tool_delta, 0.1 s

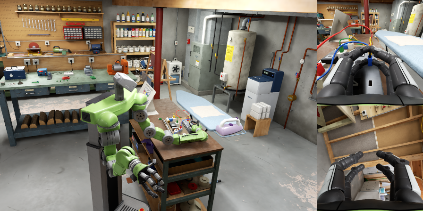R 24 699 750, 65 11 -76, -10 -97 -22, 30, tips 18 -23 147, 18 23 147, -18 23 147, -18 -23 147. L 354 1000 1950, -22 2 97, 97 4 22, 0, tips 19 3 146, 18 -6 146, -18 -10 146, -18 11 146. Base. Camera 1091, 1 39 92, 100 -4 0

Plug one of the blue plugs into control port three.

R502500500500500500500 L484500501500499501500t500470479i500542468m500541470r500459471 B500500500
